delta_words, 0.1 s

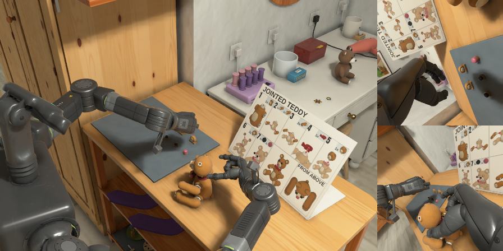R 86 871 926, -86 28 42, 44 0 90, 59, tips 15 -4 124, 15 97 126, 6 43 74, -10 40 66, -21 39 59. L -25 891 1175, -9 52 85, -97 -23 4, 23, tips 15 -28 124, 24 -66 126, 6 -66 125, -10 -40 66, -22 -39 60. Base. Camera 1028, 0 61 80, 100 1 0

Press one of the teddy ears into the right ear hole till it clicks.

R right 0 close 1t500500500i500500500m500500500r500500500l500500500 L left 2 down 10 away 30 tipaway 1 ccw 10 tipright 3 open 1t500500500i500500500m500500500r500500500l500500500 B500500500
